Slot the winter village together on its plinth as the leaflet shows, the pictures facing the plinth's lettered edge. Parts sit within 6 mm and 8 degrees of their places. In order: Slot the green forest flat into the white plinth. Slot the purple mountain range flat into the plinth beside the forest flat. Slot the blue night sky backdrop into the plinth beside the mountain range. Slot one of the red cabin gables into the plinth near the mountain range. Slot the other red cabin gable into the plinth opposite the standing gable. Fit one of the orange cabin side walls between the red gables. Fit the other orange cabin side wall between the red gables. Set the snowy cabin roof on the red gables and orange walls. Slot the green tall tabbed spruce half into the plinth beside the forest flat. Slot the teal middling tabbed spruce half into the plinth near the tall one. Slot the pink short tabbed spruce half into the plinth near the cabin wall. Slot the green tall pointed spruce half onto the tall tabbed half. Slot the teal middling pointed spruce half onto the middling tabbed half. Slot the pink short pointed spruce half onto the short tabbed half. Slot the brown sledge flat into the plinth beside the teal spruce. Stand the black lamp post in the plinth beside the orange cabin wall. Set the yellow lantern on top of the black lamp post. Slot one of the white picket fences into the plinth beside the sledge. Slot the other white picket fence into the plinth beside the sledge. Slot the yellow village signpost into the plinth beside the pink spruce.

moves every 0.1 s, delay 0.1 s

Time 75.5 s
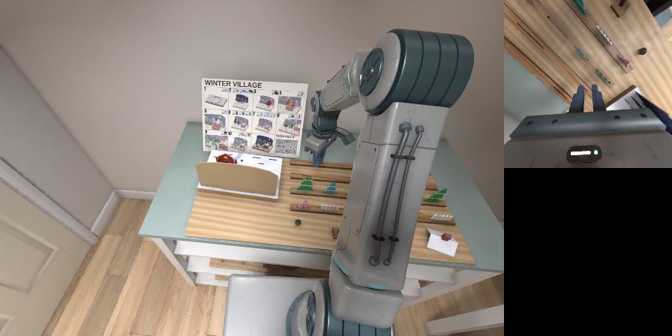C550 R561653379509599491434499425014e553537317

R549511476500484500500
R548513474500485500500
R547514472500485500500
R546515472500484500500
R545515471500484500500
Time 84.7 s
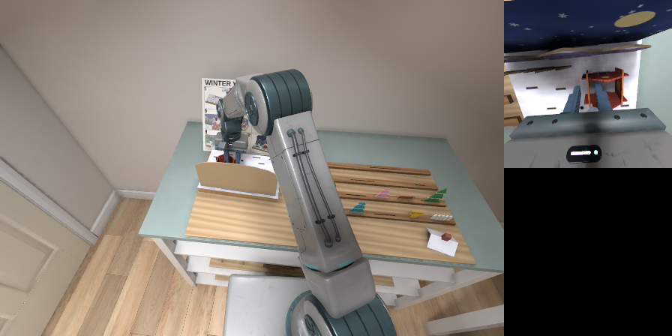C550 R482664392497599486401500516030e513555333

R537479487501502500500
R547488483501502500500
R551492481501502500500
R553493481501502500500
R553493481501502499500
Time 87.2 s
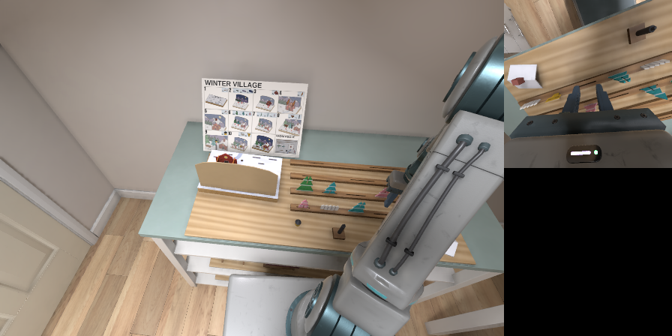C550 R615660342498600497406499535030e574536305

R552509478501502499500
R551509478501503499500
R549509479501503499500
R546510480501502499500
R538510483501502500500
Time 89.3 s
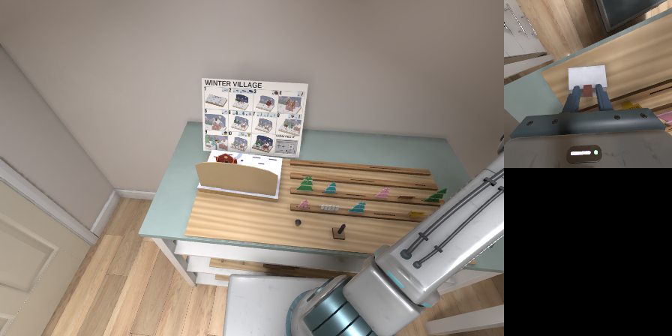C550 R651676327499600501408499540030e599551303

hold
hold
hold
R499498500
R498490500
R496480501
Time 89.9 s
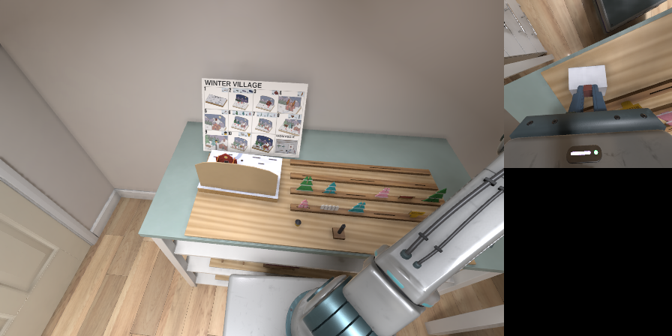C550 R651675327499600501408499540015e598550303

R488469506
R478463511500501500500
R467466517500506500500
R460473520500511500500
R455480523500513500500
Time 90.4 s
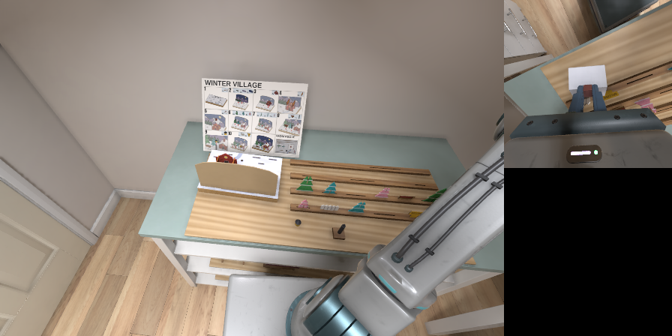C550 R640659332499600501411499545015e583539302

R453484524500513500500
R452488524500512500500
R452491525500511501500
R451493525500511501500
R451493525500511500500
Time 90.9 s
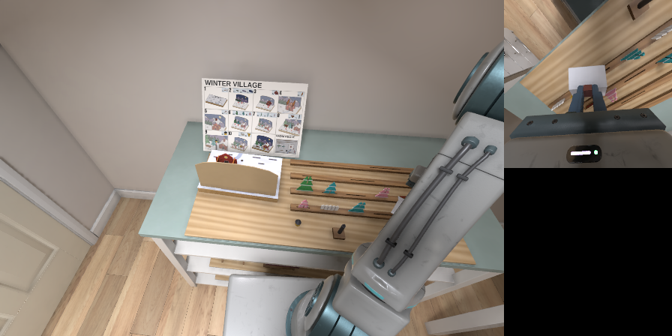C550 R615652345499600501423499564015e566532303

R451492525500510500500
R451492525500510500500
R452493525500511501500
R452493525500511501500
R451492525500511500500
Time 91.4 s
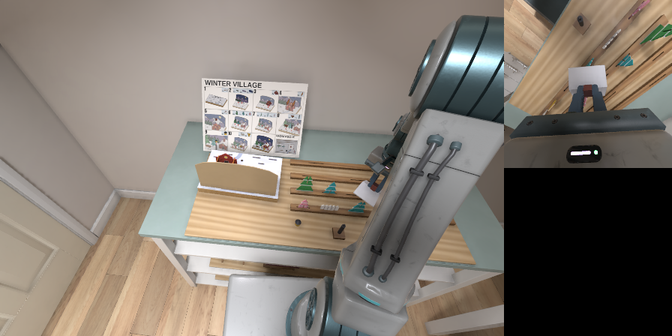C550 R589648357499600500437499578015e552530304

R451492525500511500500
R451493524501512500500
R451494524501512501500
R450494523500512501500
R450495523500513500500
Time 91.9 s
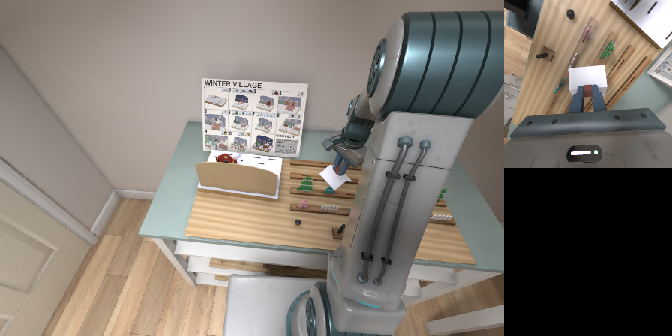C550 R563645370499600500455499589015e541530306

R450495523500514500500
R450495522500514500500
R450496521500513501500
R449497521500513501500
R449498520501511500500
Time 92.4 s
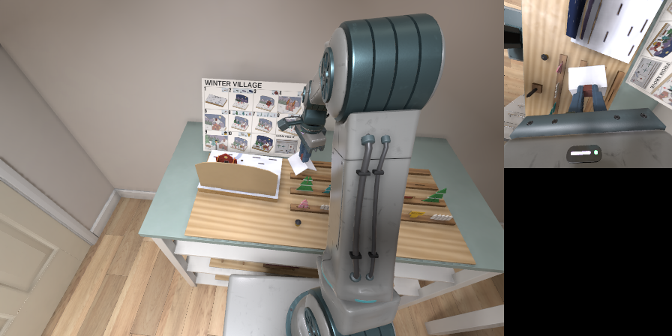C550 R536642381499600500478500598015e529533311

R448499519501508500500
R447500517500507500500
R447501516500507500500
R447505513500508500500
R447507510501509501500
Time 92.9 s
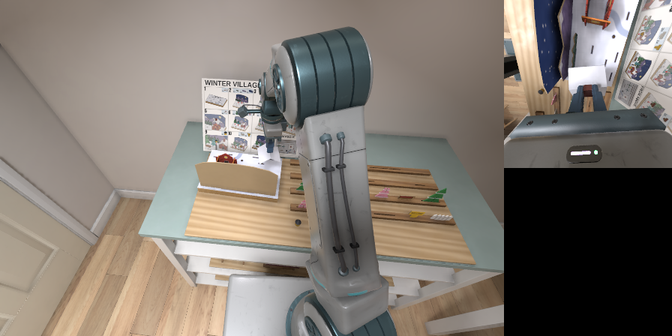C550 R508642390500600500493500600015e516539316

R447509507501510501500
R447510506500510500500
R450512505500511500500
R455512505500510500500
R467511503501506501500
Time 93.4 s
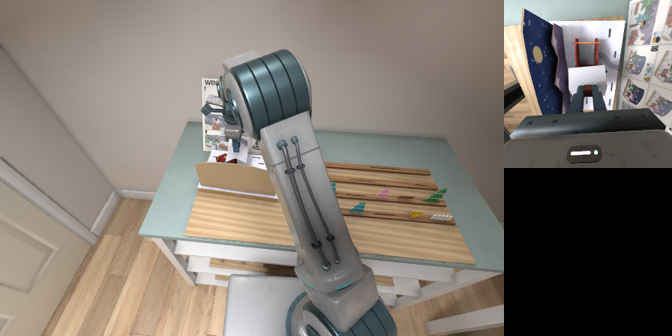C550 R481648393500600499512501599015e502548320

R479509502
R491505501
R498502500500500500500
R500500500
hold
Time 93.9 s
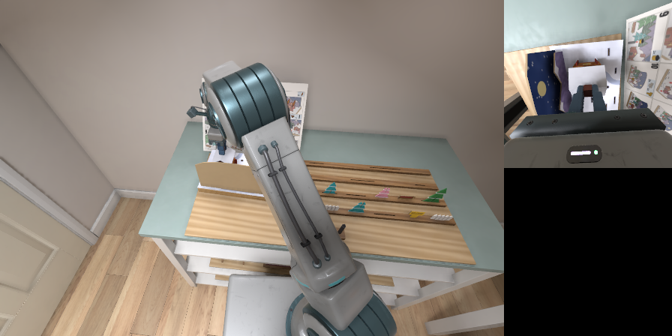C550 R473651394499600500516500599015e499551321

R501500500
R501502500
R501503500
R501505500
R501506500
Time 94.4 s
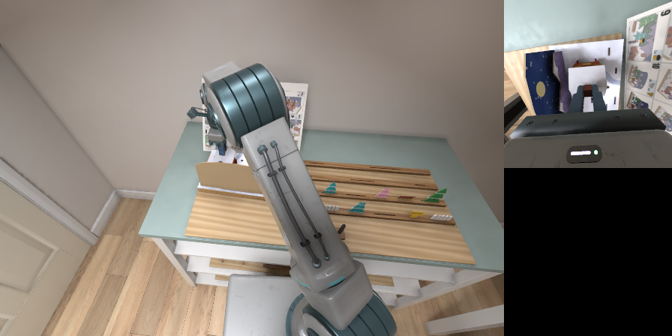C550 R473652394499600500516500599015e498551321

R500506500
R500507500
R500509500
R500511500
R500510500
